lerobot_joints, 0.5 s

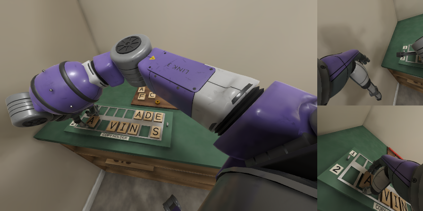R joints 119 2 -109 76 66 -96 124, 564 3 54, -2 -5 -100, 65 -76 2, 49, tips 15 14 124, 24 78 126, 6 78 125, -10 42 56. L joints 83 39 -16 114 47 -115 30, 525 251 247, 0 0 -100, -100 0 0, 96, tips 15 12 123, 21 -106 124, 4 -106 125, -13 -107 122. Torso joints 417. Base. Head -40 47. Camera 152 -51 448, 52 -44 -73, -64 -76 0
{"right_j1.pos": 119.0, "right_j2.pos": 1.7, "right_j3.pos": -108.5, "right_j4.pos": 76.0, "right_j5.pos": 66.1, "right_j6.pos": -96.3, "right_j7.pos": 124.4, "right_grip.pos": 51, "right_thumb_x.pos": 15.3, "right_thumb_y.pos": 14.2, "right_thumb_z.pos": 124.5, "right_index_x.pos": 23.7, "right_index_y.pos": 77.8, "right_index_z.pos": 125.6, "right_middle_x.pos": 6.3, "right_middle_y.pos": 77.8, "right_middle_z.pos": 125.3, "right_ring_x.pos": -9.8, "right_ring_y.pos": 42.4, "right_ring_z.pos": 55.7, "left_j1.pos": 82.8, "left_j2.pos": 38.8, "left_j3.pos": -16.3, "left_j4.pos": 113.6, "left_j5.pos": 46.8, "left_j6.pos": -115.2, "left_j7.pos": 29.8, "left_grip.pos": 100, "left_thumb_x.pos": 15.0, "left_thumb_y.pos": 12.0, "left_thumb_z.pos": 123.1, "left_index_x.pos": 21.1, "left_index_y.pos": -105.7, "left_index_z.pos": 124.2, "left_middle_x.pos": 4.0, "left_middle_y.pos": -106.2, "left_middle_z.pos": 125.3, "left_ring_x.pos": -12.6, "left_ring_y.pos": -106.9, "left_ring_z.pos": 121.5, "t1.pos": 417.1, "forward.pos": 0.0, "left.pos": 0.0, "turn_left.pos": 0.0, "pan.pos": -40.1, "tilt.pos": 47.1}

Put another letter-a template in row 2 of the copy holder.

{"right_j1.pos": 117.6, "right_j2.pos": 0.8, "right_j3.pos": -109.2, "right_j4.pos": 74.6, "right_j5.pos": 64.9, "right_j6.pos": -95.6, "right_j7.pos": 124.7, "right_grip.pos": 36, "right_thumb_x.pos": 16.3, "right_thumb_y.pos": 34.9, "right_thumb_z.pos": 121.5, "right_index_x.pos": 22.9, "right_index_y.pos": 67.6, "right_index_z.pos": 124.3, "right_middle_x.pos": 5.6, "right_middle_y.pos": 66.7, "right_middle_z.pos": 123.0, "right_ring_x.pos": -9.8, "right_ring_y.pos": 42.4, "right_ring_z.pos": 55.6, "left_j1.pos": 82.8, "left_j2.pos": 38.8, "left_j3.pos": -16.3, "left_j4.pos": 113.6, "left_j5.pos": 46.8, "left_j6.pos": -115.2, "left_j7.pos": 29.8, "left_grip.pos": 100, "left_thumb_x.pos": 15.0, "left_thumb_y.pos": 12.0, "left_thumb_z.pos": 123.1, "left_index_x.pos": 21.1, "left_index_y.pos": -105.7, "left_index_z.pos": 124.2, "left_middle_x.pos": 4.0, "left_middle_y.pos": -106.2, "left_middle_z.pos": 125.3, "left_ring_x.pos": -12.6, "left_ring_y.pos": -106.9, "left_ring_z.pos": 121.5, "t1.pos": 417.1, "forward.pos": 0.1, "left.pos": 0.1, "turn_left.pos": 0.0, "pan.pos": -40.1, "tilt.pos": 47.1}
